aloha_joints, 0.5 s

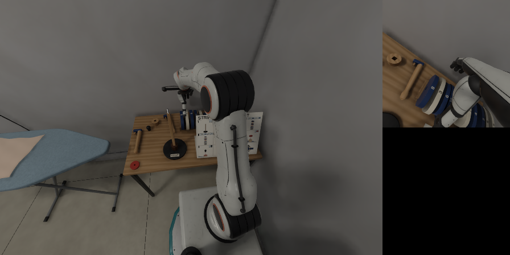R joints -11 27 90 -26 42 10, 721 109 200, -16 -6 -99, 99 -3 -16, 136, tips 21 -43 158, 30 174 158, 6 175 159, -18 176 154, -41 169 129. Torso joints 466. Base. Camera 19 147 809, 64 -8 -77, -13 -99 0
[-0.185, 0.470, 1.579, -0.450, 0.740, 0.173, 1.00, 0.021, -0.043, 0.158, 0.030, 0.174, 0.158, 0.006, 0.175, 0.159, -0.018, 0.176, 0.154, -0.041, 0.169, 0.129, 0.466, 0.000, 0.000, 0.000]

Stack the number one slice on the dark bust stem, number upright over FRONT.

[-0.011, 0.495, 1.651, -0.356, 0.575, -0.151, 1.00, 0.021, -0.043, 0.158, 0.030, 0.173, 0.159, 0.006, 0.175, 0.159, -0.018, 0.176, 0.153, -0.042, 0.172, 0.125, 0.467, 0.000, 0.000, 0.000]
